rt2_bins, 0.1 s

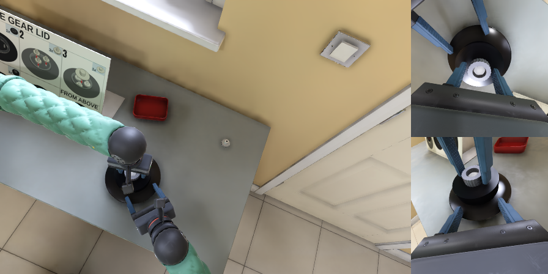R 609 22 34, 36 77 -52, 91 -42 0, 80. L 638 84 71, 0 0 -100, -43 90 0, 58. Camera 471 -118 905, 44 10 -89, 57 -80 18

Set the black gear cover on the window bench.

0 128 128 128 128 128 128 70 128 128 128 128 128 128 213
